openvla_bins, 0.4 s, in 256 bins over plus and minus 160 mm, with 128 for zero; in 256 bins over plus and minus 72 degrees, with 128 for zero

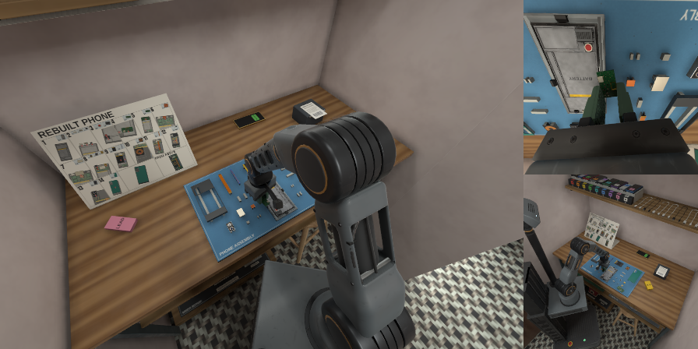R -4 78 741, 1 60 80, -74 54 -40, 21. Base. Head 10 53. Camera 696, 0 -61 -80

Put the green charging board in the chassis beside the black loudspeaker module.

157 132 126 128 164 176 47 128 128 128 128 128
